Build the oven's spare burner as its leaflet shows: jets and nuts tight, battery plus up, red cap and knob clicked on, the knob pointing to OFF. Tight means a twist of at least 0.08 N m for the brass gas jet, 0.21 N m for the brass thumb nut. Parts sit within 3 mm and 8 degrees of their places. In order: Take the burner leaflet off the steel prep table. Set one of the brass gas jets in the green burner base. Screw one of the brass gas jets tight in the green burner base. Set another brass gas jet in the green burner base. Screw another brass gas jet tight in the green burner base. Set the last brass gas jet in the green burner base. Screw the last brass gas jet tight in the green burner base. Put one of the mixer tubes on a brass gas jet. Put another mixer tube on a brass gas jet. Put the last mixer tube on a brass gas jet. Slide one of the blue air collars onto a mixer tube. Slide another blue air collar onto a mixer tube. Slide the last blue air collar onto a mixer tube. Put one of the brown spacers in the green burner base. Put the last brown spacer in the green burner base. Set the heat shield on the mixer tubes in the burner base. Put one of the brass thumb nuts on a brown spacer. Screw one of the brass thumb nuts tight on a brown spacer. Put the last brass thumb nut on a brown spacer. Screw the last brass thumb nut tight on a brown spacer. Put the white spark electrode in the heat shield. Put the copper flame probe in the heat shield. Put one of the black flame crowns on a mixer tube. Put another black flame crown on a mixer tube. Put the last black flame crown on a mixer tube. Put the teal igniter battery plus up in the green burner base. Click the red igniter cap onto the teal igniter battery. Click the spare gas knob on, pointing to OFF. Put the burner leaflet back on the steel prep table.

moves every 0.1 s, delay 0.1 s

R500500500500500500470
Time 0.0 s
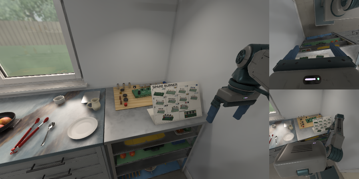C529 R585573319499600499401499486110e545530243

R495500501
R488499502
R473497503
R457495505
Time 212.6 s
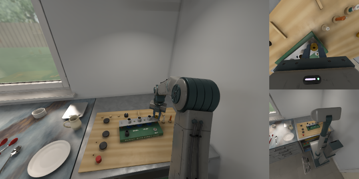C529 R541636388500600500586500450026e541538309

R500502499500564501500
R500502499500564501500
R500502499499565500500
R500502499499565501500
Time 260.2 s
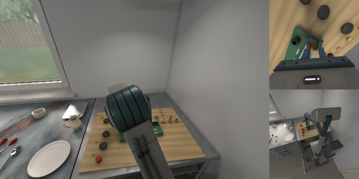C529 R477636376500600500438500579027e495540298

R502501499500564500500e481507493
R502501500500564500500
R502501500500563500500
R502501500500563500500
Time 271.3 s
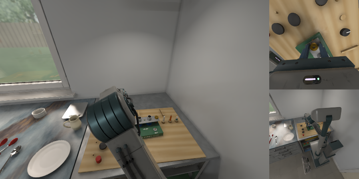C529 R477637376500600500518500598035e486544295

R500500500500437499500
R500499500500437500500
R500500500500436500500
R500500500500436500500
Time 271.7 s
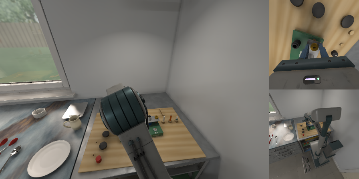C529 R477637376500600500427500569035e494541298

R500500499500437499500
R500499500500437499500
R500500500500437499500e510498505
R500500500500436500500
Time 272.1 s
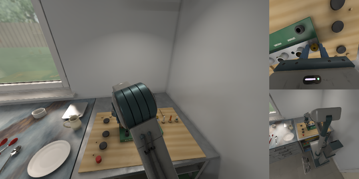C529 R477637376500600501401500487035e500539301

R500500499500436500500
R500500500500437500500
R501500500500437499500
R500500500500437499500
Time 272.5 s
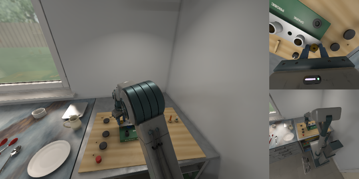C529 R477637376500600500438500422035e504538302

R500499500500436500500
R500499500500436500500e508500504
R500500501500437500500
R499500500500437500500
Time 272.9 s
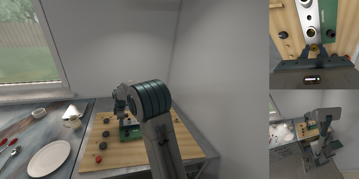C529 R477637376500600500522500402035e508538304

R500500500501437500500
R501500500501436500500
R500500499501436499500
R500500500500437499500
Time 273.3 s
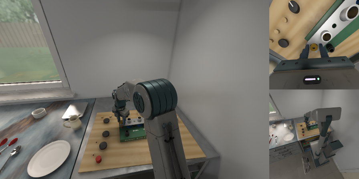C529 R477637376500600500590500455035e513538306

R500500500500437500500
R500500500500442500500
R500500500500463500500
hold
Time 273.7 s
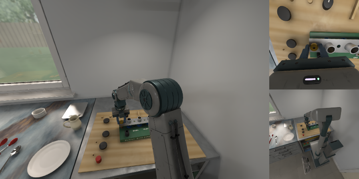C529 R477637376500600500592500539035e518538309

hold
hold
R500500500500500500482
R500500500500504500500
R501500500500524500500
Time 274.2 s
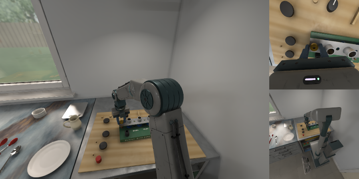C529 R477637376500600500592500540027e518538309

R501500500500547500500
R501500500500560501500e488498493
R501500500500563501500
R501500500500563501500
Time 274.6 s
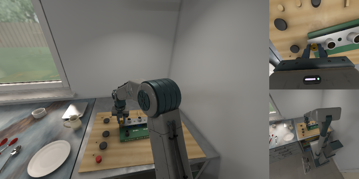C529 R477637376500600500597500478027e514538307

R501500500500563501500
R501500500500563501500
R501500500500563501500
R501500500500562501500
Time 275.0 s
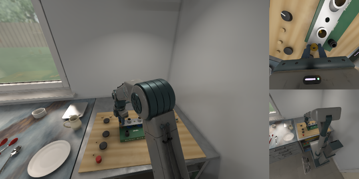C529 R477637376500600500545500411027e510538305

R501500500500562500500
R501500500499563500500
R502500500499563500500e487501494
R502500500500563501500
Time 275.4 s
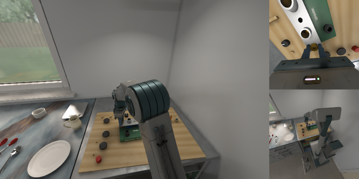C529 R477637376500600500460500408027e506538303

R502500499500563500500
R502500499499563500500
R502500499499563500500
R501500499499563501500
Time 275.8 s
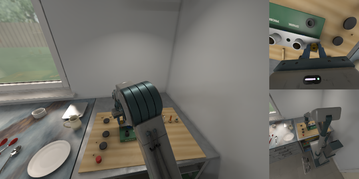C529 R477637376500600500404500472027e501539301

R501500499500563501500e485504494
R501500499500563501500
R502500499500563501500
R502500499500562501500
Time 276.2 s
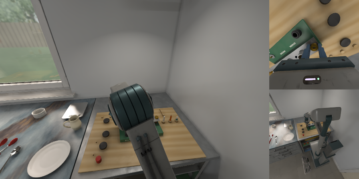C529 R477637376500600500417500556027e495540298

R502500500500562501500
R502500500500563500500
R502500500500559500500e481507494
R501500500500539500500
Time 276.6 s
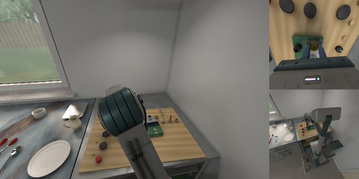C529 R477637376500600500489500599027e489543296

hold
R501500500500503500500
hold
hold
R501500500500508500500
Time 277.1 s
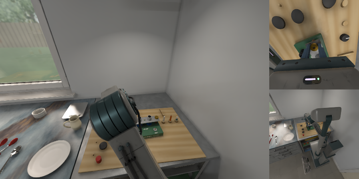C529 R477637376500600500512500599027e487543296

R501500500500516500500
R501500500500520500500
R501500500500520500500
R501500500500520500500
